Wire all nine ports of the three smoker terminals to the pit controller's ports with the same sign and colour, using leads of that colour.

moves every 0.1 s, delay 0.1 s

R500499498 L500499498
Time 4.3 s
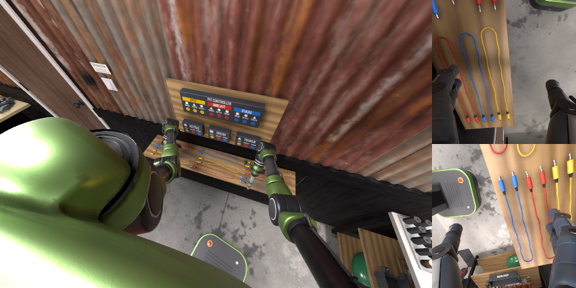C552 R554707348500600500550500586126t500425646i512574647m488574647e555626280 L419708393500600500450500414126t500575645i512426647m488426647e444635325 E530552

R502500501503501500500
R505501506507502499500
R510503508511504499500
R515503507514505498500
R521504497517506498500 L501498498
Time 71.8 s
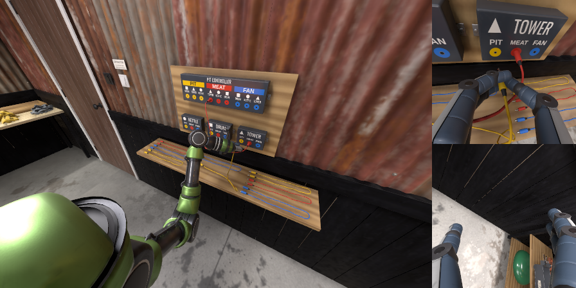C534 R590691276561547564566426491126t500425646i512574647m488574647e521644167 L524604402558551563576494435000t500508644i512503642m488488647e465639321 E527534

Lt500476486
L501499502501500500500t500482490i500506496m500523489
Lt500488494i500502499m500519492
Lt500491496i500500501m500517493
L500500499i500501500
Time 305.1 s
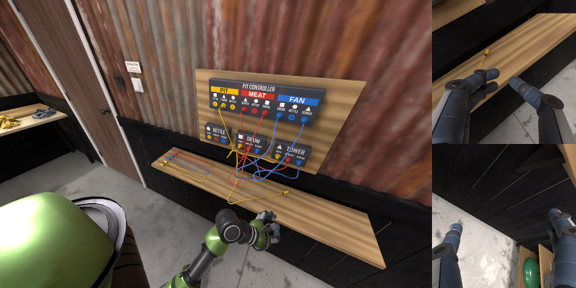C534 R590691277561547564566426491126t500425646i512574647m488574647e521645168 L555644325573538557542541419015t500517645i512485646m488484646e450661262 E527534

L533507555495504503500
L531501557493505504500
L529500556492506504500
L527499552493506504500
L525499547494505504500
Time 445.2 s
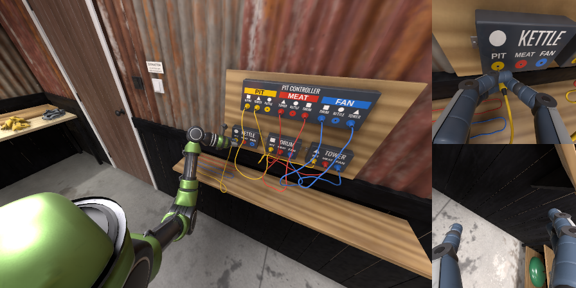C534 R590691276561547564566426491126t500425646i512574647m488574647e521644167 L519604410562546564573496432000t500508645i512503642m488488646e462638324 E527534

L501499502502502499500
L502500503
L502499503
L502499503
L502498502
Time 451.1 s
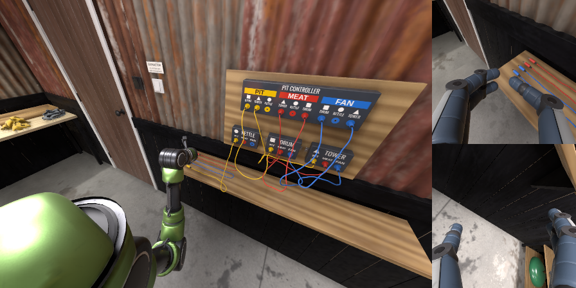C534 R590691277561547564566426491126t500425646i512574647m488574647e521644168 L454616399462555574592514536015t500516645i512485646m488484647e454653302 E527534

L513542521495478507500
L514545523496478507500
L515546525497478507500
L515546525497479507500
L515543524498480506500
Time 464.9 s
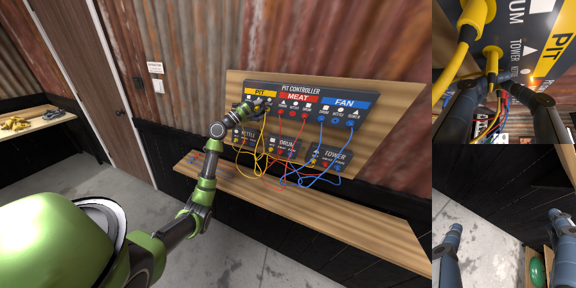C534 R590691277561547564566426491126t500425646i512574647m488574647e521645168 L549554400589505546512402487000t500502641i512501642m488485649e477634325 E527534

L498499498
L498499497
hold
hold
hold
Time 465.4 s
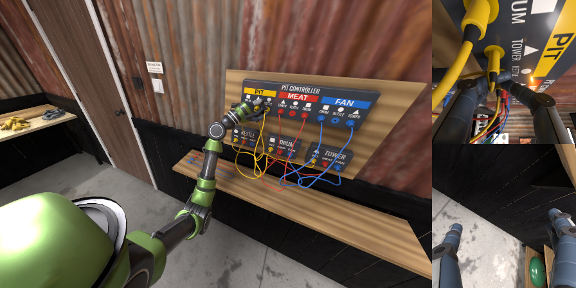C534 R590691276561547564567426491126t500425646i512574647m488574647e520644167 L549554400589505546512402487000t500502641i512501642m488485649e476634324 E527534

L500498500
L503498504
L505498507
L507498509
hold
hold
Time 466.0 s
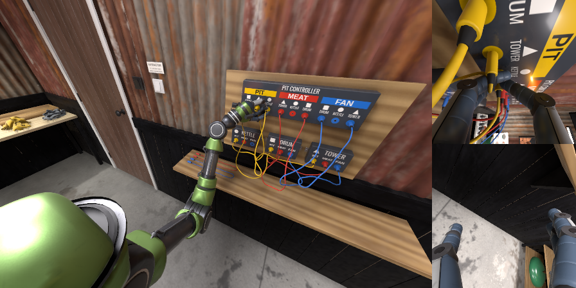C534 R591691277561547564566426491126t500425646i512574647m488574647e521645168 L550553401589505545512402487000t500501641i512502642m488484649e478633326 E527534

L505500506
L504500505
hold
hold
hold
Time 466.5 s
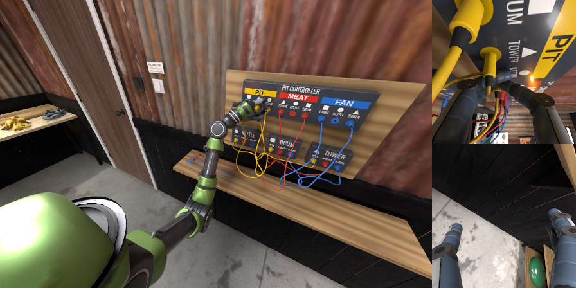C534 R591691277561547564566426491126t500425646i512574647m488574647e521645168 L551553401589505545512402487000t500500640i512502641m488483649e478633326 E527534

L501501501
hold
L500501501
L499501500
L499501500
hold
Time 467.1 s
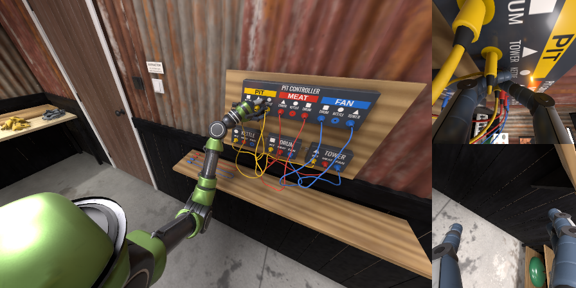C534 R590691277561547564567426491126t500425646i512574647m488574647e521644168 L550553401589505546512402487000t500500640i512502641m488483649e477633325 E527534

hold
L499500499t500480487i500512493m500534482
Lt500493496i500501499m500522490
L499500498t500510504i500488504m500507496
L497500497t500516505i500483505m500501497
L489499491t500516505i500482505
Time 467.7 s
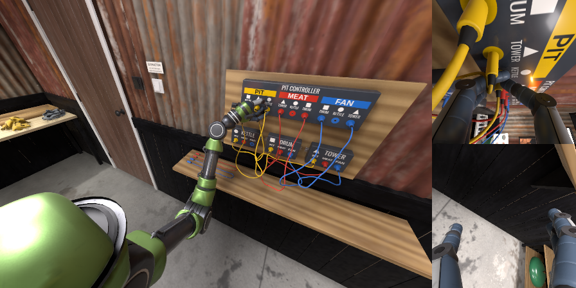C534 R590691277561547564567426491126t500425646i512574647m488574647e520644167 L549554400589505546512402487002t500508643i512495644m488484648e477634325 E527534

L479498484t500513504i500484504m500501498
L468497476t500504501i500487503
L459498471500499502500t500499500m500503498
L449501470499497508500m500501500
L441504472498495514500i500501499
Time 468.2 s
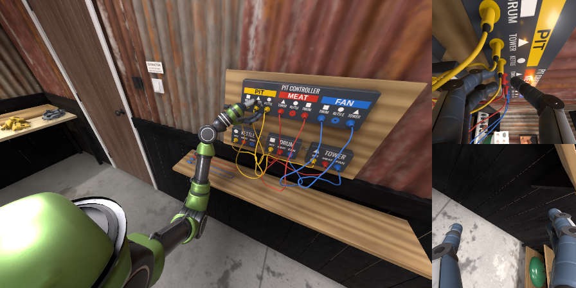C534 R590691276561547564567426491126t500425646i512574647m488574647e520644167 L536554391588507547515402487019t500517646i512477648m488485646e470639321 E527534

L436506474496493519500i500505499
L435507476495492522500i500507499
L435508476495492522500i500506499
L436508477496492523500
L437510478496492522500
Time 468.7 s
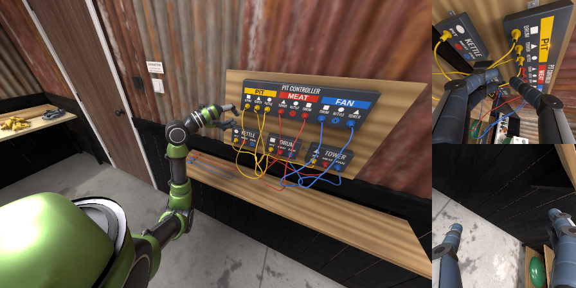C534 R590691277561547564567426491126t500425646i512574647m488574647e521644168 L508558381576535555544410496016t500517646i512484647m488485646e456636327 E527534

L439513481496491523500
L443520487497490522500
L447526494498489522500
L454535502499488521500
L460542508499487521500
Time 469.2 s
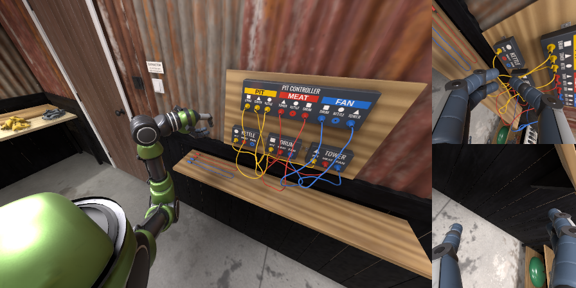C534 R590691277561547564566426491126t500425646i512574647m488574647e521644168 L483568377551558563570429508015t500517646i512484647m488485646e444633330 E527534

L465548514500486521500
L468551518501486521500
L469553520502486520500
L469554520502486520500
L469554520502486520500
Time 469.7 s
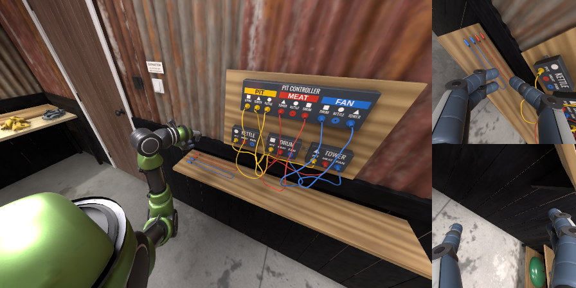C534 R590691277561547564566426491126t500425646i512574647m488574647e521644168 L468590385518567572585452523015t500517646i512484647m488485646e445643317 E527534

L470554520502485520500
L470554521502485520500
L470555521502485520500
L470555521502486520500
L470555522502486520500
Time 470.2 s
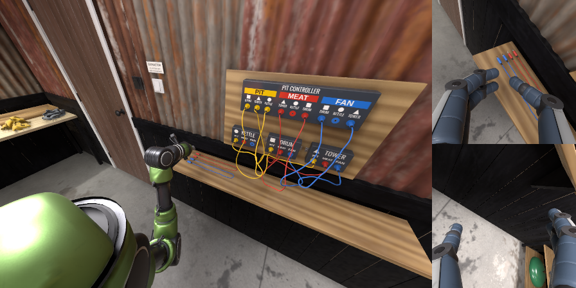C534 R590691277561547564566426491126t500425646i512574647m488574647e521645168 L454614395483566573588477541015t500517646i512484647m488485646e450654300 E527534

L471554522502486520500
L475553524501485520500
L486549527499485519500
L500544532497485518500
L517536536493485517500
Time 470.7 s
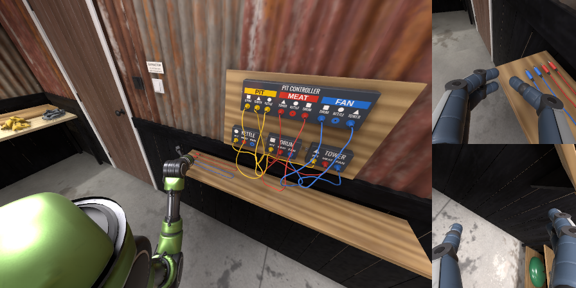C534 R590691277561547564566426491126t500425646i512574647m488574647e521644168 L444636406450557565580503559015t500517646i512484647m488485646e454657291 E527534

L531529539491485515500
L540522539489486513500
L542518536490487512500
L535513529491490510500
L527509521493492507500
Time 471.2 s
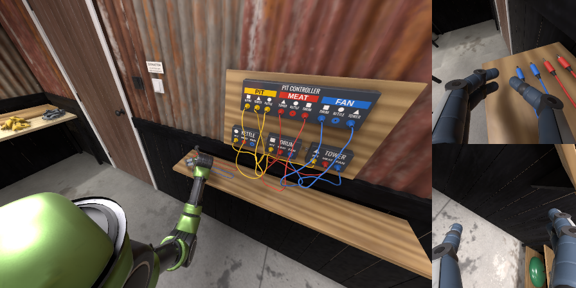C534 R590691276561547564567426491126t500425646i512574647m488574647e521644167 L458647421427552545564528572015t500517646i512484647m488485646e465648308 E527534

L515504512
hold
L502500500500500500500
hold
hold
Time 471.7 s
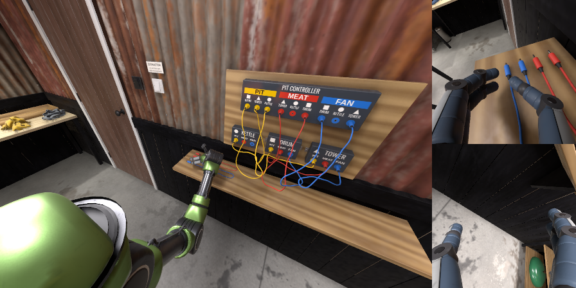C534 R590691276561547564566426491126t500425646i512574647m488574647e521644167 L462648425424551540560532573015t500517646i512484647m488485646e469645313 E527534

L494502504t500499500i500501500
L488506509500499500500t500495498i500504499m500503499
L481510515t500499500i500501500m500499500
L478512517500498500500i500501500m500501500
L481514514
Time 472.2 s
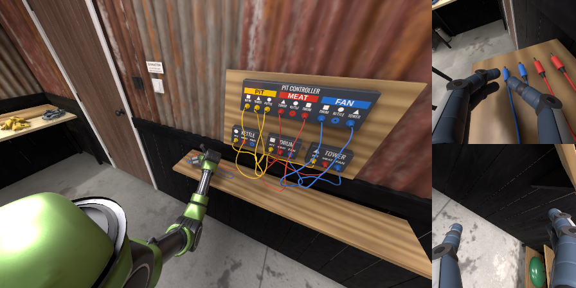C534 R590691276561547564567426491126t500425646i512574647m488574647e521644167 L457652429423551539559533574012t500515645i512486646m488485646e467644315 E527534

L487514509
L494510504
L497505499
L497502492501498500500
L494500484501496501500
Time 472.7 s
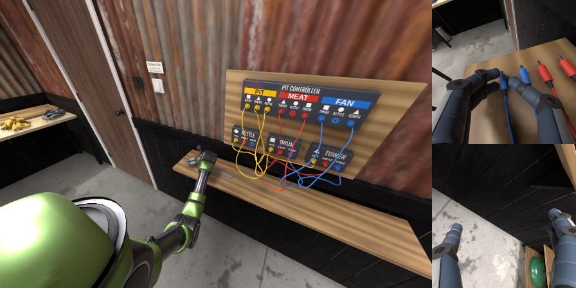C534 R590691276561547564566426491126t500425646i512574647m488574647e520644167 L453656431423551538558532575012t500515646i512486646m488486646e465644316 E527534

L491500474501493501500
L489500466501490501500
L489500461501488501500
L490500460502488501500
L493500468504490501500
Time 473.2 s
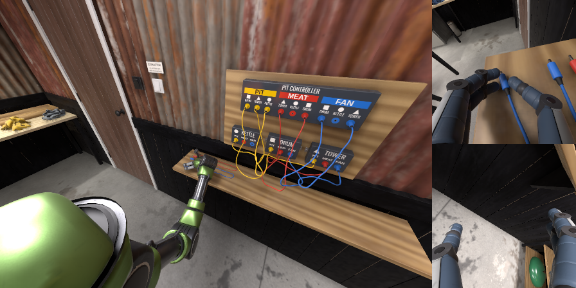C534 R590691277561547564566426491126t500425646i512574647m488574647e521644167 L449656417418549528547532582012t500515646i512486646m488486646e465649308 E527534

L495500477507494500500
L497501487509497499500
L498501492510499498500
L499501495510500498500
L499501496510500498500
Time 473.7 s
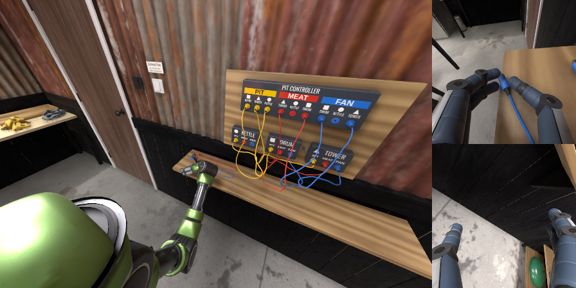C534 R590691277561547564566426491126t500425646i512574647m488574647e521644168 L447656411417547529543520588012t500515646i512486646m488486646e463653300 E527534

L499501497509500498500
L499500497507500498500t500499499
L499500498505500499500
hold
hold
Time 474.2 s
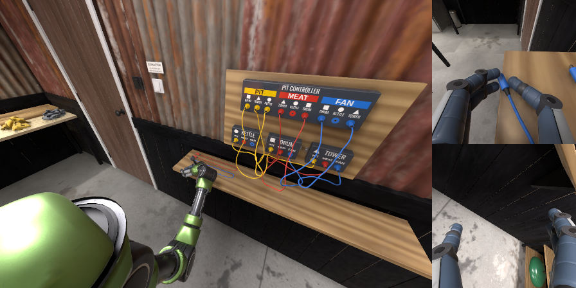C534 R590691277561547564566426491126t500425646i512574647m488574647e521644168 L447657410418546534543511590012t500515645i512486646m488486646e462655296 E527534

Lt500501500
hold
hold
hold
Lt500498500i500503500m500502500
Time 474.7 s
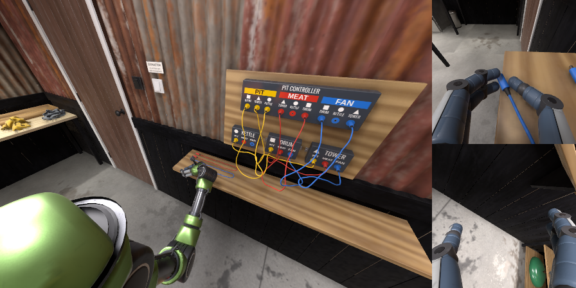C534 R590691277561547564566426491126t500425646i512574647m488574647e521644168 L447657410418546534543510590012t500515645i512486646m488486646e462655296 E527534

Lt500496500i500505500m500504500
hold
Lt500499500i500505500m500501500
Lt500502500i500505500m500499500
Li500505500
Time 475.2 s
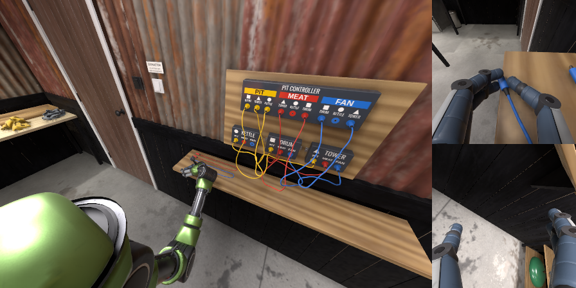C534 R590691277561547564566426491126t500425646i512574647m488574647e521644168 L447657410418546534543510590007t500513645i512491647m488487647e462655296 E527534

Lt500495498i500503498m500505498
Lt500483492i500510494m500514494
Lt500474486i500517490m500522490
Lt500474485i500517490m500525488
Lt500478488m500526487
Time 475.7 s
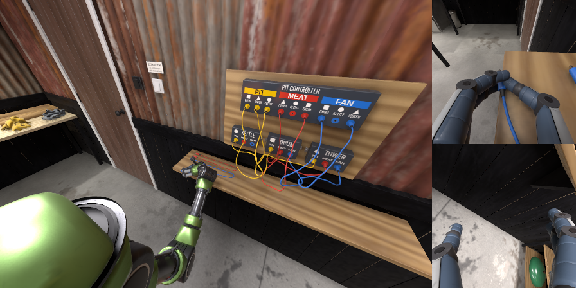C534 R590691277561547564566426491126t500425646i512574647m488574647e521644168 L447657410418546534543510590000t500507642i512501642m488487647e462655296 E527534

Lt500481489i500512493m500528485
Lt500482490m500529484
hold
hold
L500486498500501500500
L500472496500502499500
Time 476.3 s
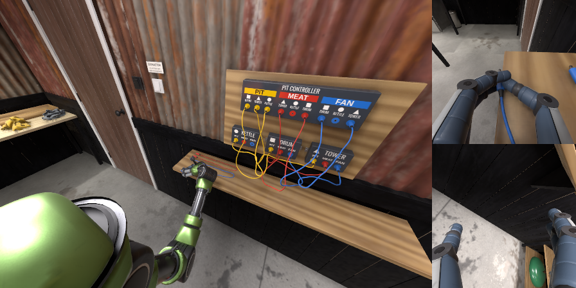C534 R590691277561547564566426491126t500425646i512574647m488574647e521644168 L447657410418546534543510590000t500506641i512502642m488487647e462655296 E527534

L502457492501507496500
L505453488501513493500
L508455485502518491500
L510459484502520490500
L510463484502521489500t500482491m500530483
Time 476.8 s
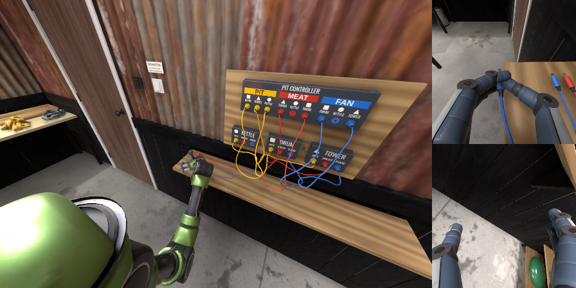C534 R590691277561547564566426491126t500425646i512574647m488574647e521644168 L449640407429552547557505582000t500506641i512502642m488487647e460655294 E527534

L511464485502521489500
L510465485502521489500
L511465485502521489500
L510465484502522489500
L510465485502522489500
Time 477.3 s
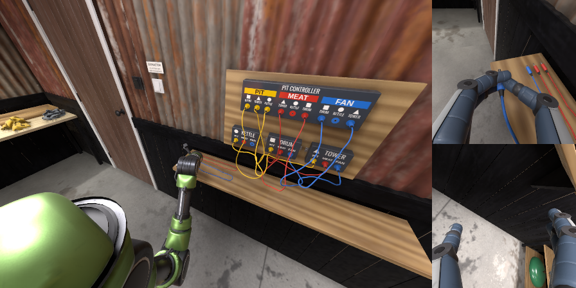C534 R590691277561547564566426491126t500425646i512574647m488574647e521644168 L455625401456560567580491560000t500506642i512502642m488487647e456656295 E527534

L510465485502522489500
L511465485502522489500
L511465485502522489500
L512466485502521489500t500482491i500512493m500531482
L515469484502521489500
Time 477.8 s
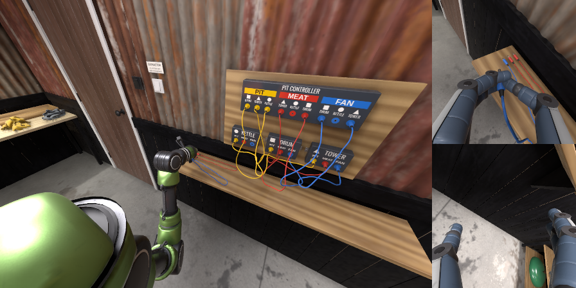C534 R590691277561547564566426491126t500425646i512574647m488574647e521644168 L460611395490562578592476531000t500506642i512502642m488487647e450653302 E527534

L519472482502521488500t500484492i500511494m500529483
L526475479502522488500t500487494i500509496m500527485
L533479476503522488500t500486493i500509495m500528484
L541484472504521488500t500483492i500511494m500530483
L547489470504521488500t500481490i500512492m500531482
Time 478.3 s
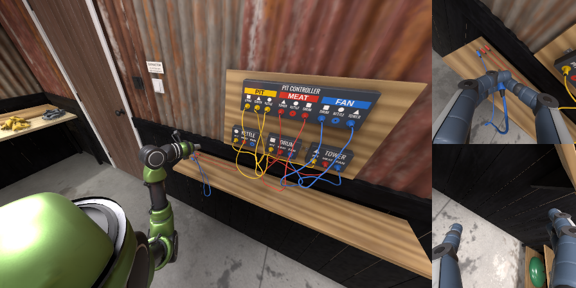C534 R590691277561547564566426491126t500425646i512574647m488574647e521644168 L471600387525557578591460500000t500507643i512502642m488487647e447651304 E527534

L553492467504521487500i500513492
L556494467504521487500
L557495466504520487500
L557496466505520487500
L558496467505521487500
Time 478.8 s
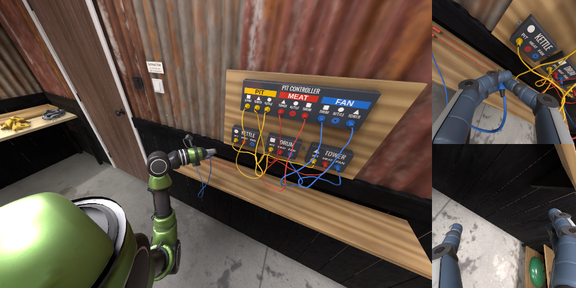C534 R590691277561547564566426491126t500425646i512574647m488574647e521644168 L495596374557545569578445472000t500507643i512503642m488488647e452655295 E527534

L558496472505520487500
L556496491504517490500
L551497512504513493500
L543498532504508496500
L535500543504505498500t500484493i500510495m500529483
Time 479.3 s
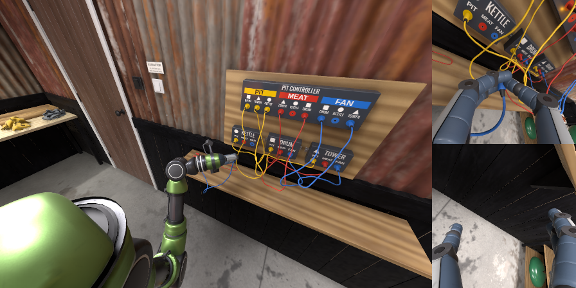C534 R590691277561547564566426491126t500425646i512574647m488574647e521645168 L519595369578531554559437450000t500507643i512503642m488488647e458655296 E527534

L529499549t500482491i500512493m500532481
L526499550503501500500
L525499550503500501500t500481490
L525502548503500501500t500476485m500525488
L522510539503500501500
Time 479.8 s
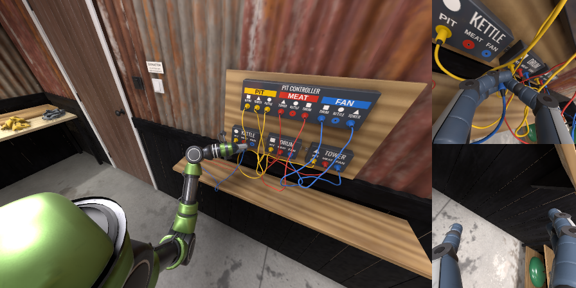C534 R590691277561547564566426491126t500425646i512574647m488574647e521644168 L532595390580528552557439445000t500507643i512503642m488488647e463648310 E527534

L518519528
L512525516
L509525508
L505518503
hold
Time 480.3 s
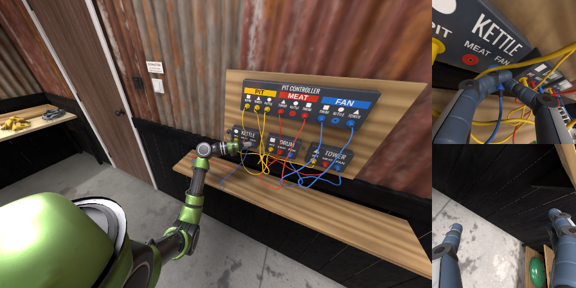C534 R590691276561547564566426491126t500425646i512574647m488574647e520644167 L539602400580527553557440444000t500505642i512503642m488486648e465647312 E527534

hold
hold
hold
hold
hold
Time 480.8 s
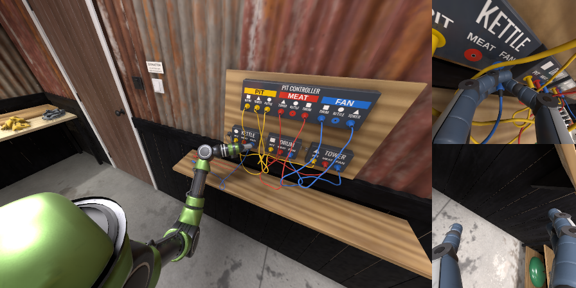C534 R590691277561547564566426491126t500425646i512574647m488574647e521644167 L539605400580528553557440444000t500505642i512503642m488486648e465647311 E527534

hold
hold
hold
hold
hold
